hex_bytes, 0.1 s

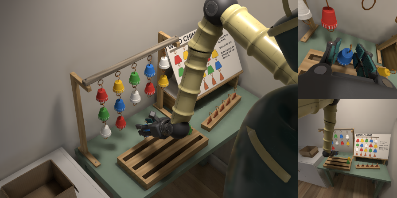R -8 1254 1257, -55 58 60, 74 0 68, 44. Camera 1403, 0 66 75, 100 -1 0

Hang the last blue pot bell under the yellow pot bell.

8478FE7F6800800800AEC
